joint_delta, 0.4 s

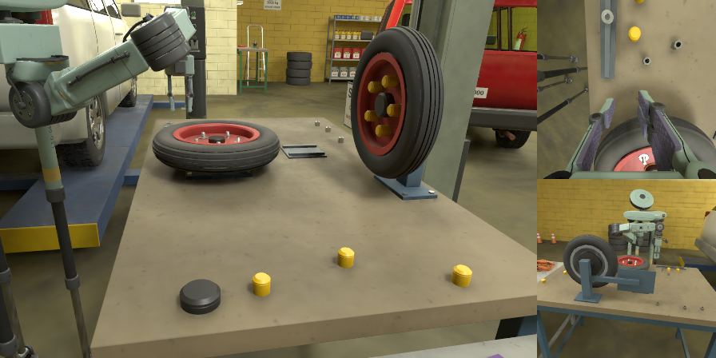R joints 15 113 -70 119 -60 96 -4, 461 292 131, 0 -1 -100, 92 40 0, 36. Torso joints 618. Base. Camera 885 -872 357, -12 93 -35, 99 14 3

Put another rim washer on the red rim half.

R324486453456459487640500 B500500500
